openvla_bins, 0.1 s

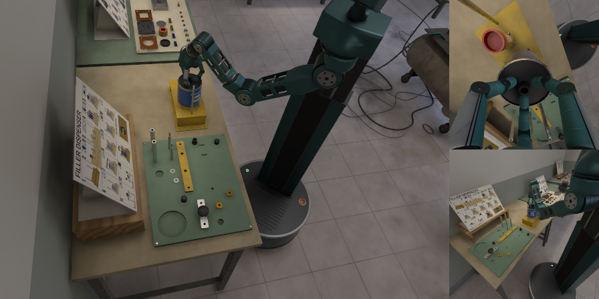R -154 -311 1461, -11 59 80, 68 63 -37, 32, tips 0 -24 152, 21 12 153, -21 12 152. Base. Camera 1974, 13 -59 -80

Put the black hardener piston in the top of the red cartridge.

127 126 121 128 128 127 56 128 128 128 128 128 128 128 128 128 128 128 128
